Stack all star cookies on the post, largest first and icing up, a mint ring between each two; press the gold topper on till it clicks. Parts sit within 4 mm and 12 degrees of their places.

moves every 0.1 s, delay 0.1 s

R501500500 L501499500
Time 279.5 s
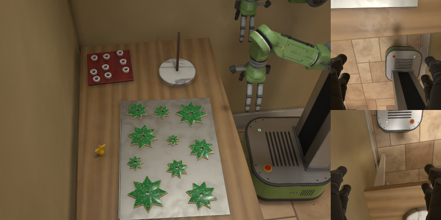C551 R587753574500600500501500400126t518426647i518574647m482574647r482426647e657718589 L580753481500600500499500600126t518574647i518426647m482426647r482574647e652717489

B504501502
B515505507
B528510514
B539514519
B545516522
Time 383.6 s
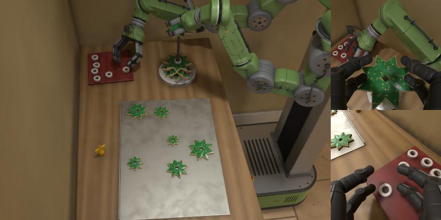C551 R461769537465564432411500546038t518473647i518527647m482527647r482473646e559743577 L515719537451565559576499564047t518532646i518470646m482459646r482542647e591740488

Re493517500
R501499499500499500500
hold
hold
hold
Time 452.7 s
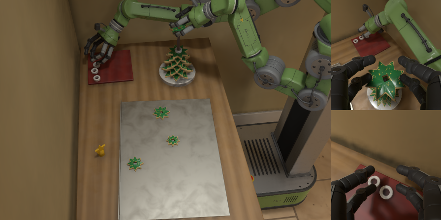C551 R427769543438564456443500582035t518474646i518526646m482525646r482475646e544732573 L515719536432564535546500589037t518527646i518475645m482467647r482533647e599740494

hold
hold
R502498499
R502498498 L502499498
hold
hold
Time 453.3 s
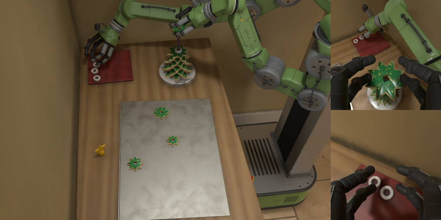C551 R427768543437564456443500582035t518474646i518526646m482525646r482475646e544732572 L515719536432564536546500589037t518527646i518475645m482467647r482533647e599740493

L501500499
hold
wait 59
L501503500
L501506501
L501508500
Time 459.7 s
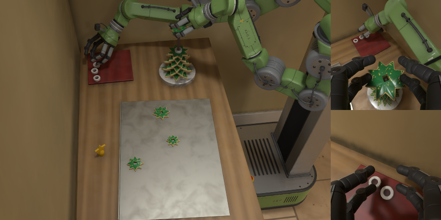C551 R427768543437564456443500582035t518474646i518526646m482525646r482475646e544732572 L515721536432564535546500589037t518527646i518475645m482467647r482533647e600742493

L501508499500501500500
L501510499
L501513500
L501515500
R502500500 L502517499
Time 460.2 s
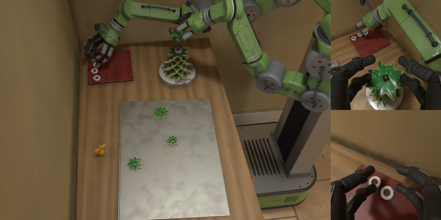C551 R427768543437564456443500582035t518474646i518526646m482525646r482475646e544732572 L514726536432564536547500588037t518527646i518475645m482467647r482533647e601745492

R503506501 L502523499
R504513502 L501527500
R503514502 L501526500
R502512501 L501521499
R502508500 L501513499
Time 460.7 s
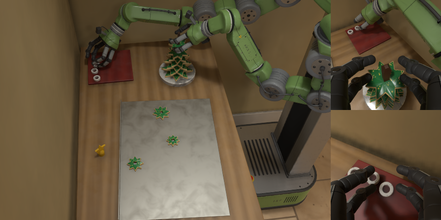C551 R428775544437564456443500582035t518474646i518526646m482525646r482475646e545734573 L515741536432564536547500588037t518527646i518475645m482467647r482533647e607754490

R502504499 L501508499
R502501499
hold
hold
Rt500505500i500495500m500495500r500505500 Lt500501500i500498500m500506499r500494499
Rt500511500i500489500m500490500r500510500 Lt500506501i500493501m500501500r500499500
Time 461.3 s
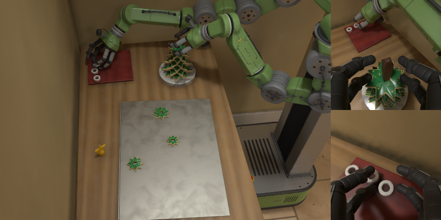C551 R428776544437564456443500582035t518475646i518526646m482525646r482475646e545735573 L515743536432564536547500588037t518527646i518475645m482467647r482533647e608755489

Rt500503499i500496499m500496499r500504499 Lt500511501i500487501m500495500r500505500
Rt500503499i500494498m500494498r500506498 Lt500511501i500487501m500493500r500506500
Lm500492500r500507500
Rt500504499i500495499m500492498r500508498 Lm500496500r500504500
L502500500r500501500
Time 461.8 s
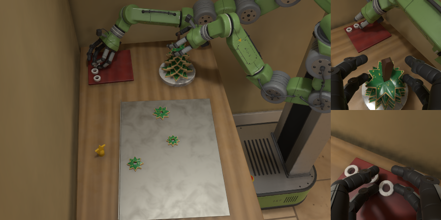C551 R428776544437564456443500582017t518483645i518516645m482521646r482480646e545735573 L514743536432564536547500588064t518540647i518460647m482460647r482540647e608755489

Rr500507499
Rt500501500
hold
hold
Rr500507498
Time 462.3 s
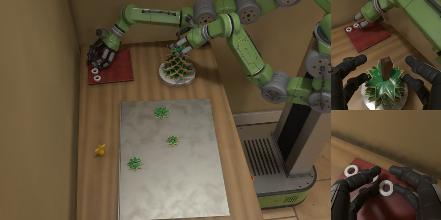C551 R428776544437564456443500582012t518485645i518513644m482520646r482480646e545735573 L515743536432564536547500588064t518540647i518460647m482460647r482540647e608755489

hold
hold
hold
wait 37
R501497499 L501496499
R501492499 L501489499
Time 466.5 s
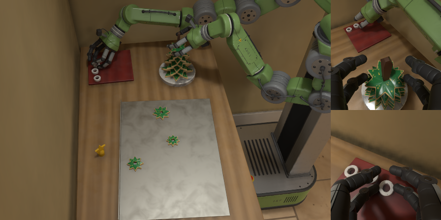C551 R428776544437564456443500582012t518485645i518513644m482520646r482480646e545735573 L515743536432564536547500588064t518540647i518460647m482460647r482540647e608755489

R503483499500501500500 L501484499
R506473499 L501483500
R515466498500501501500 L507487497
R527463497500502501500 L516493492
R537465496500502500500 L524499484500499500500
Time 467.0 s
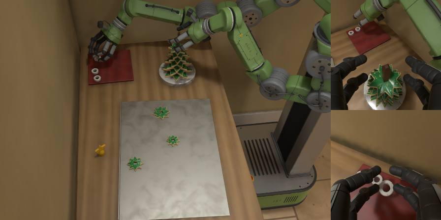C551 R434762543436564458445500583012t518485645i518513644m482520646r482480646e550739572 L517736535432564536547500588064t518540647i518460647m482460647r482540647e608752489

R541466495500502500500 L530502475500498500500
R543469494500502500500 L521506467500496500500
R543471494500502499500 L502511460500495500500
R543473494500502499500 L485514457500495500500t500499500i500502500m500502500r500498500
R543474495500502499500 L475515459500495499500t500495499i500507499m500507499r500493499
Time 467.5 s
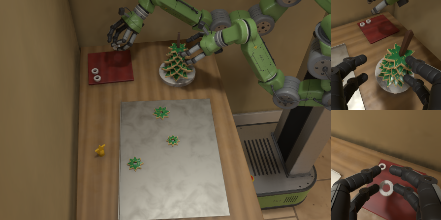C551 R455746541434564460448500586012t518485645i518513644m482520646r482480646e561745570 L524739519430564532542500591064t518540647i518460647m482460647r482540647e617756483

R544474495500502499500 L472515461500495500500t500498500i500502500m500502500r500498500
R545473495500502499500 L471515463499495500500t500497500i500504500m500504500r500496500
R546473494500502499500 L472517463499495500500t500501500i500499500m500499500r500501500
R546474494501502499500 L473520464500495501500i500499500m500499500r500501500
R545475495501502499500 L476525466500494501500t500501500
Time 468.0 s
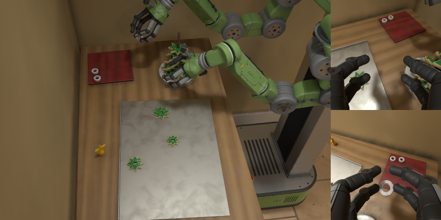C551 R479732538432564464453500588012t518485645i518513644m482520646r482480646e574747568 L507749497428565526534499594057t518537646i518464646m482464646r482536646e612757478

R545475495500502499500 L481532469499494501500
R546476495500502499500 L486535474499495501500
R548478494500502499500 L492533480500495501500
R545483495 L496528486500495500500
R539491496500501499500 L499520491499496500500
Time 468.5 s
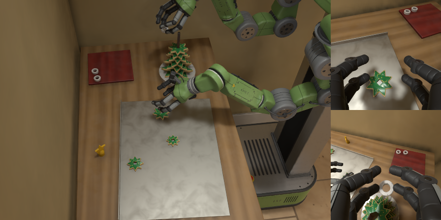C551 R506719535431564467457500590012t518485645i518513644m482520646r482480646e589744566 L499767482426564519524499597059t518538646i518463646m482463646r482537646e612764475

R529499497500501499500 L499511495
R519503498500501499500
R510503499
hold
R501500500500500500500e485509495 Le494514499
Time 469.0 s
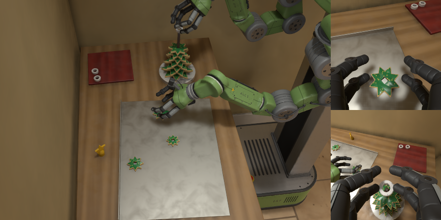C551 R515719534430564468458500591012t518485645i518513644m482520646r482480646e595745566 L498770480425564517522500598059t518538646i518463646m482463646r482537646e613765475

R501500500 Le494514499
Le496510499
hold
Le499504499
hold
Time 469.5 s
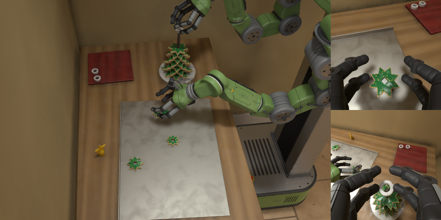C551 R515719534430564468458500591012t518485645i518513644m482520646r482480646e592748565 L498770481425564517522500598059t518538646i518463646m482463646r482537646e612768475

hold
L500499501
R500501500 Le498504501
hold
hold
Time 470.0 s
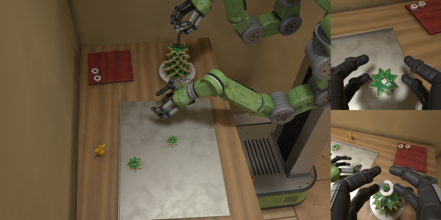C551 R515720534430564468458500591012t518485645i518513644m482520646r482480646e592748565 L498770481425564517522500598059t518538646i518463646m482463646r482537646e611768475

hold
R502499501
hold
hold
hold
hold
R501499500
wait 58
R501502501 L501507499
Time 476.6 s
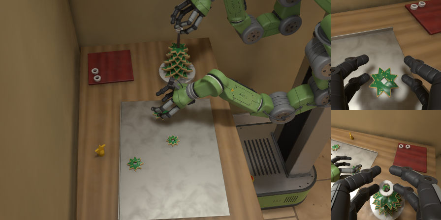C551 R515720534430564468458500591012t518485645i518513644m482520646r482480646e592748565 L498770481425564517522500598059t518538646i518463646m482463646r482537646e611768475

R501505501 L501514498
R501507501 L501515498
R502508500 L501512499
R502510500 L501508500
R501512500 L501504501t500497500i500503500m500503500r500497500
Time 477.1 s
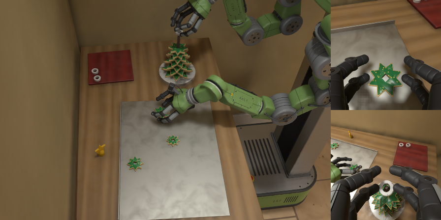C551 R515723534430564468458500591012t518485645i518513644m482520646r482480646e593750565 L498777480425564517522500598059t518538646i518463646m482463646r482537646e614770475

R501518500 L501502501t500492500i500508500m500508500r500492500
R501523501 Lt500488500i500512500m500512500r500488500
R500527501 L501502500500500500500t500499500i500502500m500502500r500498500
R500528500 Lt500497499i500506499m500506499r500493499
R501521500 Lt500498499m500506499
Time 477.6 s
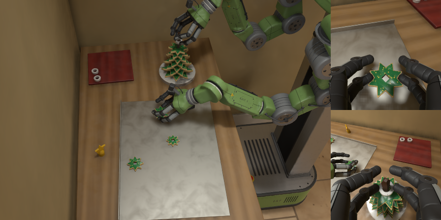C551 R515737535430564468458500591012t518485645i518513644m482520646r482480646e599761567 L498777480425564517522500598043t518530646i518472646m482469646r482531646e614771475

R501512500 Lt500495499i500506499m500508499r500492499
Rt500497501i500503501m500496499r500504499 L501499500
R501501500t500493501i500508502m500501500r500498500 L501495500
Rt500490501i500511502m500505500r500495500 L500487500500501500500
R501498500i500509501r500495500 L501479501500502500500i500499500m500506499r500493499
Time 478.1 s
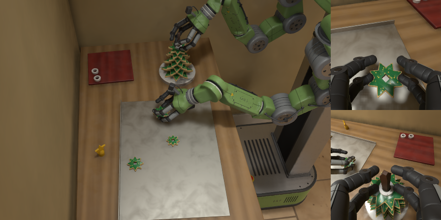C551 R515740535430564468458500591022t518480646i518518646m482521646r482479646e600763568 L498776480425564517522500598032t518525645i518477645m482470646r482530647e614770475

R502495500m500504500r500496500 L502473504500504500500i500501500m500507499
R502491500e492497498 L503471507500506500500
R501488500m500501500 L504471511500507500500i500501500
R502487501 L505472515500507500500
R510490505 L506472517500507500500
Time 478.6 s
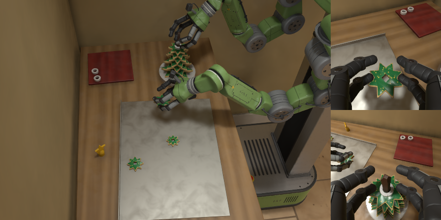C551 R515736535430564468458500591035t518475646i518525646m482526646r482474646e598761567 L499760485428564525533500595032t518525645i518478645m482470647r482530647e608764474

R520492509 L507473518500507500500e489491501
R531492514500501500500 L507474520500507500500
R535490519500502500500 L507475520500507500500
R524486524500503500500 L507475520501507500500
R506483525500504499500 L507476520501507500500
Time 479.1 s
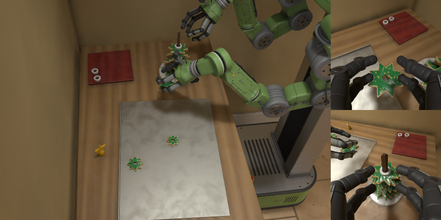C551 R528731542429564469460500592035t518475646i518525646m482526646r482474646e606760570 L503747495431564533544500590032t518525645i518478645m482470647r482530647e604759475

R481485519500504499500e481486501 L506477520500507500500
R461488513500505500500e466488498 L506477520500508500500e496492502
R453490509501505500500 L506478521500507500500
R453491507500505500500 L506477521500507500500
R454490508500505501500 L508476522500507500500
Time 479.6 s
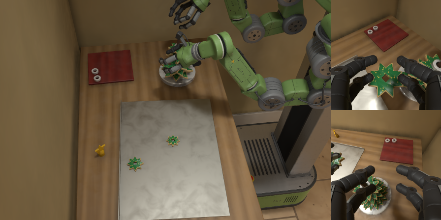C551 R512725550428565476468500595035t518475646i518525646m482526646r482474646e596752571 L506735507436564542555500583032t518525645i518478645m482470647r482530647e599752477

R455488511500505502500e462488499 L509476522500507500500e495492503
R457486515500505502500e463487502 L508478522500507500500e493494503
R458486519500505501500 L507479522500507499500
R462495524500505501500 L508480524500508499500e487487508
R467507527500505502500 L509482525500507500500
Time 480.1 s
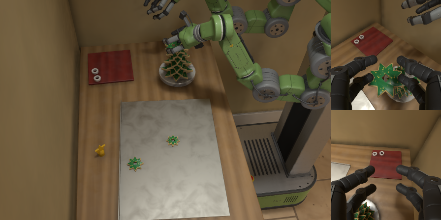C551 R487719559427565482476500597035t518475646i518525646m482526646r482474646e577743572 L510723519442564550566500575032t518525645i518478645m482470647r482530647e594744481

R475523523500505502500 L509487527500507500500
R483536517501505501500 L510491528501507500500
R488539512501505501500 L509498525501507500500
R491534509500504501500 L508502519500506500500
R494524505500504501500 L505503513500504500500
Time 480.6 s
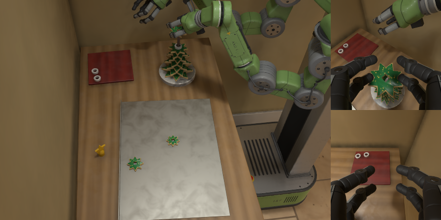C551 R476734569425565489485500599035t518475646i518525646m482526646r482474646e574750575 L514719534450564558575500566032t518525645i518478645m482470647r482530647e591740486

R496515503 L503502508
R499507501500502500500 L503500503
R501501500500501500500
hold
hold
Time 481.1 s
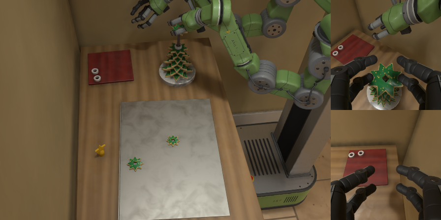C551 R474740571424564491489500599035t518475646i518525646m482526646r482474646e576754575 L515719537451564559577500564032t518525645i518478645m482470647r482530647e592740488

hold
hold
L501500499
R501499499
hold
hold
hold
hold
hold
L501499499
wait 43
L501502500
L501506500500501501500
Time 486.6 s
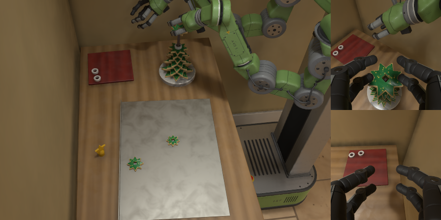C551 R474740571424564491489500599035t518475646i518525646m482526646r482474646e576754575 L515720537451564559576500564032t518525645i518478645m482470647r482530647e592741488

L501508500
L501508500
L501510500
L501513499
L501516499
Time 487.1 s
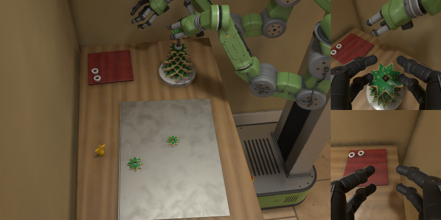C551 R474740571424564491489500599035t518475646i518525646m482526646r482474646e576754575 L515725537451564559577500564032t518525645i518478645m482470647r482530647e593744487

L501519500
L501522500
L502522500
L501516499
L501509499i500499500
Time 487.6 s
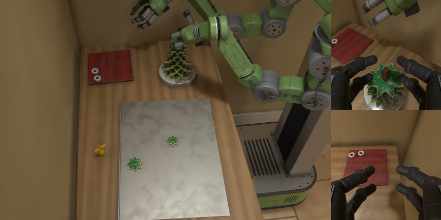C551 R474740571424564491489500599035t518475646i518525646m482526646r482474646e576754575 L515736537451564559577500564032t518525645i518478645m482470647r482530647e597751486

L501504499t500503500i500496500m500503499r500496499
Lt500508501i500490501m500497500r500502500
Lt500511501i500487501m500493500r500506500
Lt500509501i500489501m500493500r500507500
hold
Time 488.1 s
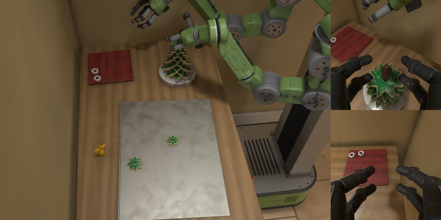C551 R474740571424564491489500599035t518475646i518525646m482526646r482474646e576754575 L515738537451564559577500564051t518534646i518467646m482466647r482534647e598753486

Lm500498500
Lr500501500
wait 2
L501498500
L501492500
L501486500
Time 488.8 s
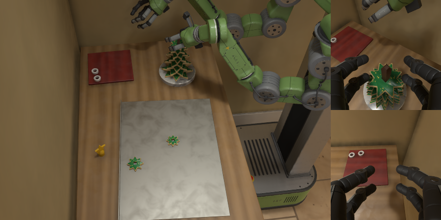C551 R474740571424564491489500599035t518475646i518525646m482526646r482474646e576754575 L515737537451564559577500564059t518537647i518463647m482463647r482537647e598753486

L502484499
L503485498
L507490492
L513496484
L519500474500501500500
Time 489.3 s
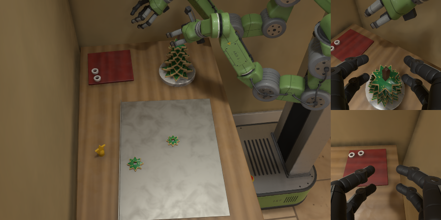C551 R474740571424565491489500599035t518475646i518525646m482526646r482474646e576754575 L518731534451564559577500564059t518537647i518463647m482463647r482537647e598749485

L519502466500502500500
L504506463500502500500
R501499499 L485510464500503499500
L471513469500503499500
L464514474500502500500
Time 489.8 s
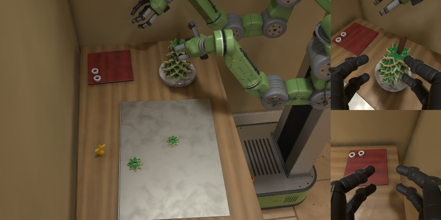C551 R474740571424564491489500599035t518475646i518525646m482526646r482474646e576754575 L517734517454564561580500561059t518537647i518463647m482463647r482537647e601750478

L463516477500502500500
L465517477500502501500
L469521477499502501500
L474526477499502501500
L481528479500502501500
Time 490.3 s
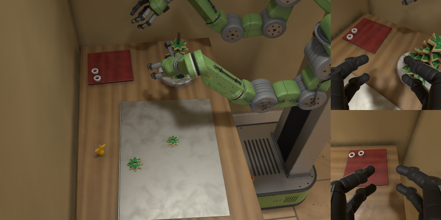C551 R474740571424564491489500599035t518475646i518525646m482526646r482474646e576754575 L497746503457564564583500556059t518537647i518463647m482463647r482537647e588748471

L488527483
L493520488500501500500
L497513493
L499506497
hold
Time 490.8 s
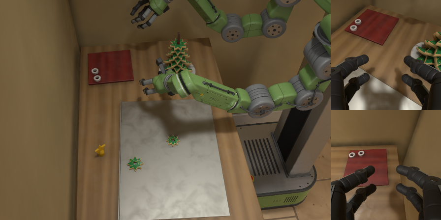C551 R474740571424564491489500599035t518475646i518525646m482526646r482474646e576754575 L492756497459564565584499554059t518537647i518463647m482463647r482537647e586751468

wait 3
R501499500
hold
hold
R501497500 L501496500
R501490500e499492499 L501490500e495498500
R501483500e497486499 L501483500e494494499
R502485500e497488499 L502485500e496491500
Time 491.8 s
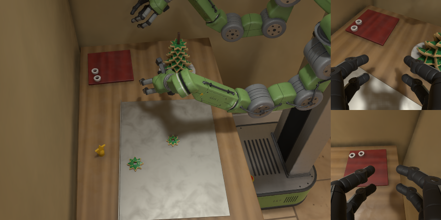C551 R474737571424564491489500599035t518475646i518525646m482526646r482474646e575751575 L492753497458564565584500554059t518537647i518463647m482463647r482537647e585749468

R502490500e498492499 L502490500e499491500
R501492500e499493499 L501492500e499492500
R501492500e499492499 L501492500e499492500
R501492500e499492499 L501492500e499492500
R501492500e499492499 L501492500e499492500
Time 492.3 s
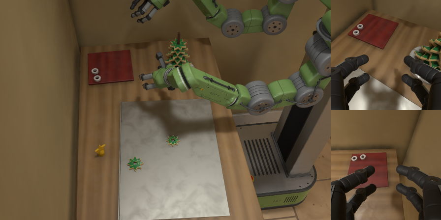C551 R474732571424565491489500599035t518475646i518525646m482526646r482474646e575747575 L492748497458564565584500554059t518537647i518463647m482463647r482537647e585745468

R501492500e499492499 L501492500e499492500
R501491500e499492499 L501491500e499492500
R501491500e499492499 L501491500e499492500
R501491500e499493499 L501492500e499493500
R502493500e500494499 L501493500e499494500
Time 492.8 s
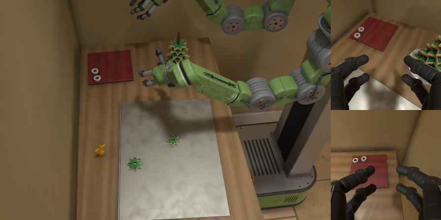C551 R474728571424564491489500599035t518475646i518525646m482526646r482474646e575743575 L492744497458564565584500554059t518537647i518463647m482463647r482537647e585741468

R502494500e500494499 L501493500e499494500
R501496500e500496499 Le500495500
Re501498499 L502499500e501497500
Re501499499 Le500498500
hold
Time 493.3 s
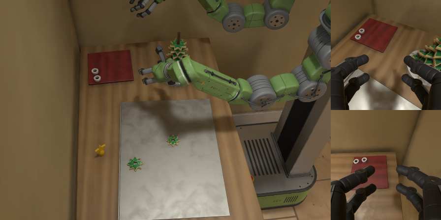C551 R474726571424564491489500599035t518475646i518525646m482526646r482474646e576740575 L492742497458564565584500554059t518537647i518463647m482463647r482537647e585738468

hold
B501502500
L501499500 B502509498
B504520496
B507532493
